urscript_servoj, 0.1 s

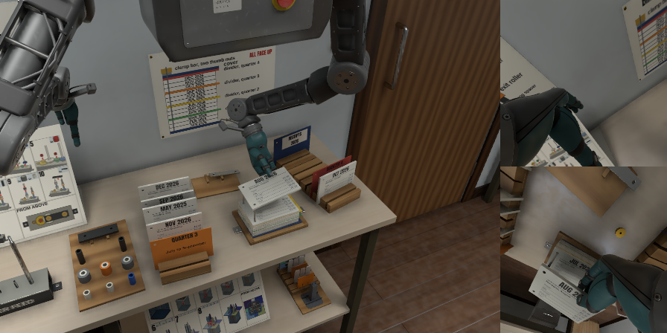R joints 0 19 -50 77 42 -105 45, 92 -135 134, -100 -2 -6, 7 -16 -98, 0, tips 15 39 124, 23 54 126, 7 54 125, -11 43 56. L joints -54 35 13 134 18 -45 22, 284 348 295, 0 0 -100, -100 0 0, 96, tips 15 12 123, 21 -106 124, 4 -106 125, -13 -107 122. Torso joints 681. Base. Camera -777 295 915, 73 -31 -61, -39 -92 0
servoj([0.0033, 0.3375, -0.8659, 1.3403, 0.7330, -1.8258, 0.7888]) # right
rq_move(254) # right
set_thumb([0.015, 0.039, 0.124]) # right
set_index([0.023, 0.054, 0.126]) # right
set_middle([0.007, 0.054, 0.125]) # right
set_ring([-0.011, 0.043, 0.056]) # right
servoj([-0.9391, 0.6029, 0.2311, 2.3457, 0.3170, -0.7888, 0.3783]) # left
rq_move(0) # left
set_thumb([0.015, 0.012, 0.123]) # left
set_index([0.021, -0.106, 0.124]) # left
set_middle([0.004, -0.106, 0.125]) # left
set_ring([-0.013, -0.107, 0.122]) # left
set_torso([0.681])
set_base([0.000, 0.000, 0.0000])

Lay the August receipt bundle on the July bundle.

servoj([0.0049, 0.3359, -0.8749, 1.3418, 0.7162, -1.8224, 0.7987]) # right
rq_move(255) # right
set_thumb([0.017, 0.059, 0.116]) # right
set_index([0.021, 0.043, 0.121]) # right
set_middle([0.005, 0.044, 0.120]) # right
